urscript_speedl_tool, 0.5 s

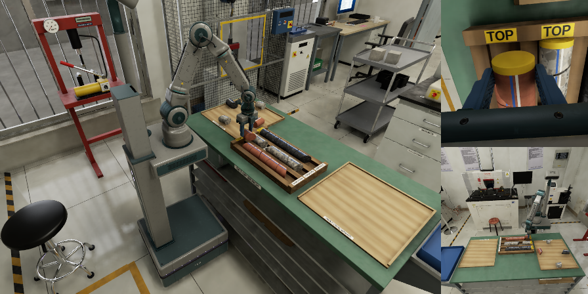R 130 780 1158, 0 100 0, 80 0 60, 49. Base. Camera 886, -1 60 80, 100 1 0

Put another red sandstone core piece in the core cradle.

speedl(in_tool([0.007, -0.023, 0.089, 0.00, 0.00, 0.00]), a=5)
rq_move(167)
set_base([0.000, 0.000, 0.000])
